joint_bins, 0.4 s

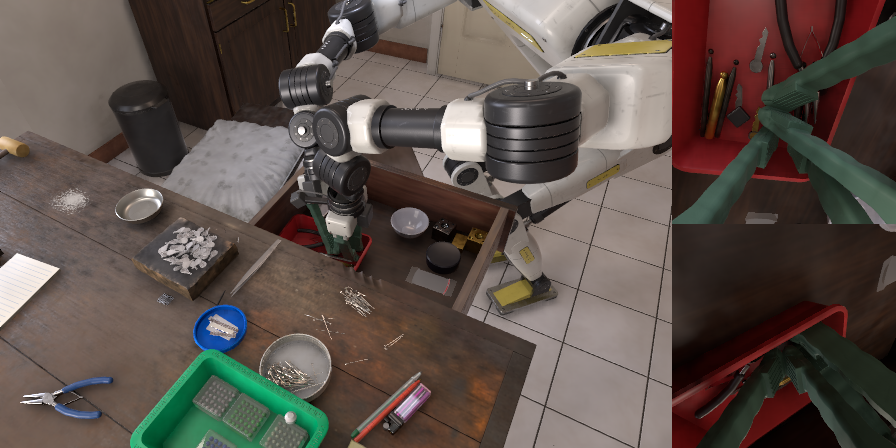R joints 123 -13 -83 48 -60 5 -73, 674 239 27, -1 58 -81, -65 62 44, 0. L joints 147 33 -116 94 -68 17 114, 641 252 23, -8 -11 -99, -59 -80 14, 10. Torso joints 143. Camera 798 868 762, -14 -68 -72, -97 25 -5

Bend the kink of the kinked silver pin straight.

127 128 128 128 129 128 128 0 128 128 128 128 128 128 128 20 128
